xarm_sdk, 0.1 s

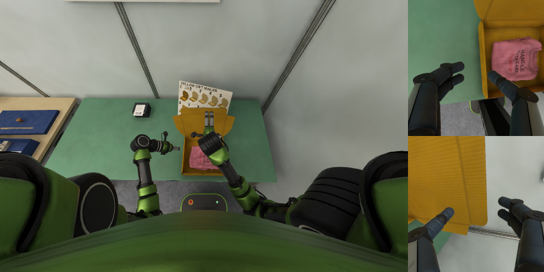R 504 -25 398, 96 -1 -29, 29 0 96, 74, tips 0 -46 145, 12 45 147, -12 45 147. L 428 198 210, 34 -14 -93, -17 -98 8, 39, tips 0 29 145, 12 -28 147, -12 -27 147. Base. Head 0 62. Camera 97 1 993, 47 0 -88, 0 -100 0
right.set_servo_cartesian([503.9, -24.8, 398.0, 107.1, -0.1, 89.5])
right.set_gripper_position(499)
right.move_thumb(0.0, -46.3, 145.2)
right.move_index(11.5, 44.9, 146.8)
right.move_middle(-11.5, 44.8, 146.6)
left.set_servo_cartesian([428.2, 197.8, 210.4, 175.1, -21.1, -8.2])
left.set_gripper_position(263)
left.move_thumb(0.0, 28.6, 145.4)
left.move_index(11.5, -27.5, 146.8)
left.move_middle(-11.5, -27.5, 146.7)
base.move(0.0, 0.0, 0.0)
head.move(0.0, 62.0)

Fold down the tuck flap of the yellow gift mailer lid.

right.set_servo_cartesian([508.6, -22.9, 405.4, 106.1, -0.1, 89.5])
right.set_gripper_position(504)
right.move_thumb(0.0, -46.6, 145.2)
right.move_index(11.5, 44.5, 146.8)
right.move_middle(-11.5, 44.5, 146.6)
left.set_servo_cartesian([428.0, 197.8, 210.5, 175.1, -21.2, -8.3])
left.move_thumb(0.0, 28.8, 145.4)
left.move_index(11.5, -27.7, 146.7)
left.move_middle(-11.5, -27.7, 146.7)
base.move(0.0, -0.1, 0.0)
